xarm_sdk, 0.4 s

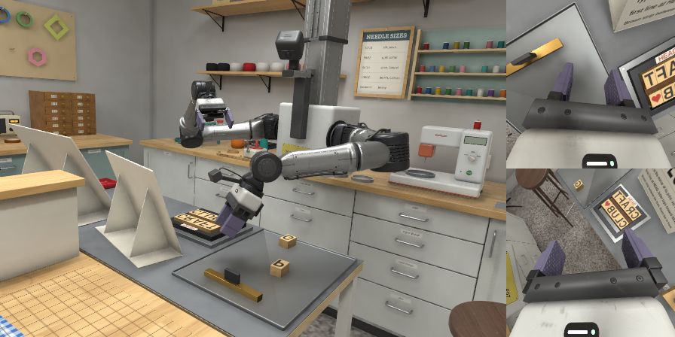R 471 -36 306, 11 77 -63, 98 -21 -8, 94. L 664 336 95, 47 -19 -86, -37 -93 1, 53. Base. Camera 1122 1004 409, -61 -77 -20, -79 61 6
right.set_servo_cartesian([470.6, -35.7, 306.3, -172.7, -50.5, 72.5])
right.set_gripper_position(850)
left.set_servo_cartesian([663.8, 336.3, 94.9, 179.5, -30.8, -21.2])
left.set_gripper_position(476)
base.move(0.0, 0.0, 0.0)

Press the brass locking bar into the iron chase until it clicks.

right.set_servo_cartesian([470.7, -35.8, 306.7, -172.7, -50.5, 72.5])
left.set_servo_cartesian([715.8, 435.8, 85.7, 180.2, -42.5, 9.9])
base.move(0.0, 0.1, 0.0)
